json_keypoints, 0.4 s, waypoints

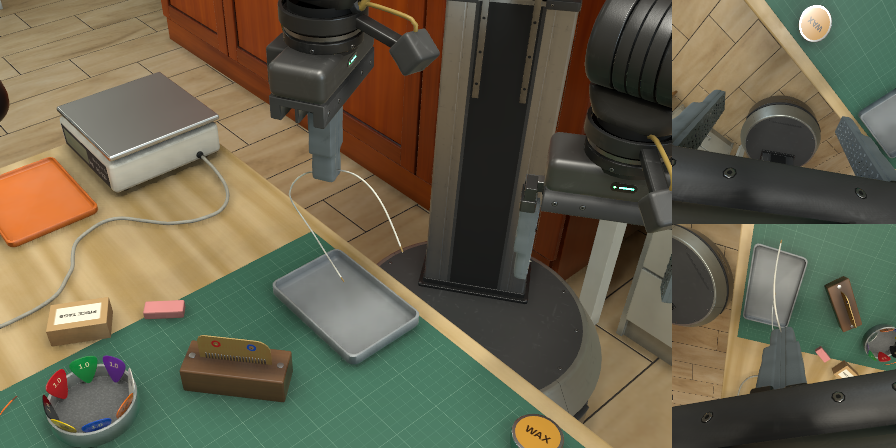R 599 -121 197, 0 -1 -100, 99 -13 0, 0. L 621 121 140, 0 0 -100, 0 -100 0, 110. Camera 1134 37 577, -75 -21 -63, -26 97 -1
{"right": {"points": [599.2, -120.3, 317.1, 589.3, -119.7, 197.1, 609.1, -122.3, 197.1]}, "left": {"points": [621.3, 120.8, 259.9, 621.3, 55.8, 139.9, 621.3, 185.8, 139.9]}}

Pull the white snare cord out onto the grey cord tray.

{"right": {"points": [596.8, -119.4, 198.8, 586.6, -117.7, 78.8, 606.4, -120.4, 78.8]}, "left": {"points": [621.4, 120.8, 259.7, 621.4, 55.8, 139.7, 621.4, 185.8, 139.7]}}
